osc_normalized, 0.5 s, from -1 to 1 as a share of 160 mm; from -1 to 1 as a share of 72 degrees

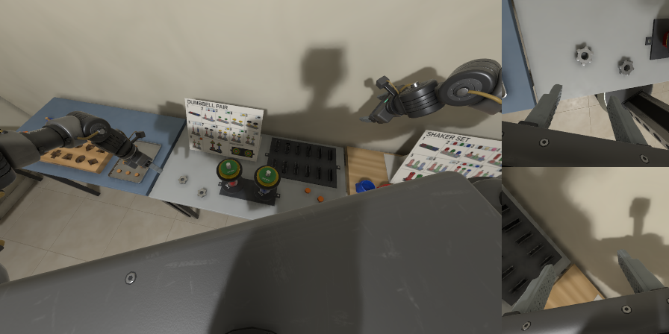R 485 -582 404, 62 -24 -75, 44 -68 59, 84. L 557 320 197, -5 -24 -97, -68 -70 21, 62. Base. Head -14 62. Camera 113 -16 861, 46 -11 -88, -24 -97 0

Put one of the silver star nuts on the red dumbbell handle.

[0.000, 0.000, 0.000, 0.000, 0.000, 0.000, -0.53, 0.036, -0.159, -0.297, 0.062, -0.024, -0.277, -0.13, 0.000, 0.000, 0.000, 0.000, 0.000]
